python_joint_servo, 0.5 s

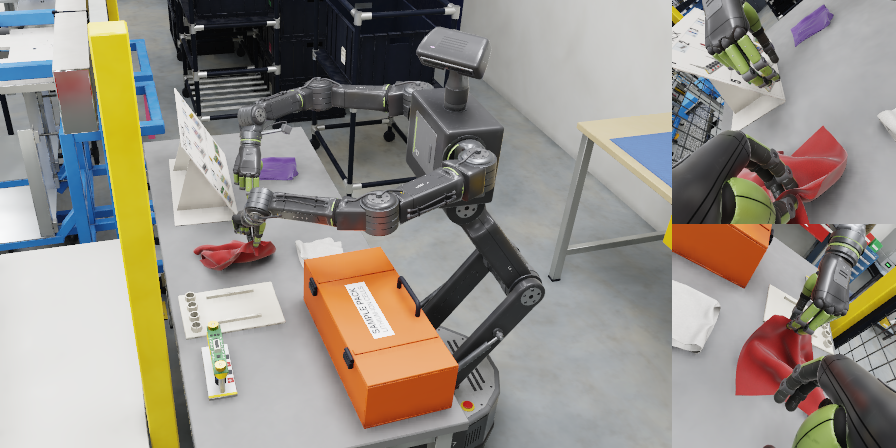R joints 83 34 -79 74 104 -65 -38, 570 -109 129, 0 0 -100, 28 96 0, 41, tips 15 19 124, 24 74 125, 6 75 126, -10 40 66, -21 39 59. L joints 87 25 -91 55 121 -64 -60, 602 94 97, 0 -2 -100, -15 99 -2, 0, tips 16 -44 122, 23 -58 124, 7 -56 124, -10 -43 56, -22 -42 51. Torso joints 420. Base. Camera 838 1737 1257, -23 -80 -55, -97 25 3
right.servo_j([1.452, 0.596, -1.373, 1.296, 1.821, -1.141, -0.670])
right.gripper.move(0.041)
right.move_thumb(0.015, 0.019, 0.124)
right.move_index(0.024, 0.074, 0.125)
right.move_middle(0.006, 0.075, 0.126)
right.move_ring(-0.010, 0.040, 0.066)
right.move_little(-0.021, 0.039, 0.059)
left.servo_j([1.513, 0.437, -1.590, 0.968, 2.119, -1.114, -1.040])
left.gripper.move(0.000)
left.move_thumb(0.016, -0.044, 0.122)
left.move_index(0.023, -0.058, 0.124)
left.move_middle(0.007, -0.056, 0.124)
left.move_ring(-0.010, -0.043, 0.056)
left.move_little(-0.022, -0.042, 0.051)
torso.move(0.420)
base.move(0.000, 0.000, 0.000)

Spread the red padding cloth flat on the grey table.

right.servo_j([1.365, 0.443, -1.360, 1.140, 1.847, -1.178, -0.922])
right.gripper.move(0.042)
right.move_thumb(0.015, 0.018, 0.124)
right.move_index(0.024, 0.075, 0.125)
right.move_middle(0.006, 0.076, 0.126)
right.move_ring(-0.010, 0.040, 0.065)
right.move_little(-0.020, 0.039, 0.059)
left.servo_j([1.445, 0.504, -1.505, 1.008, 2.179, -1.065, -1.112])
left.move_thumb(0.018, -0.058, 0.116)
left.move_index(0.022, -0.050, 0.121)
left.move_middle(0.006, -0.050, 0.121)
left.move_ring(-0.011, -0.042, 0.056)
left.move_little(-0.021, -0.041, 0.051)
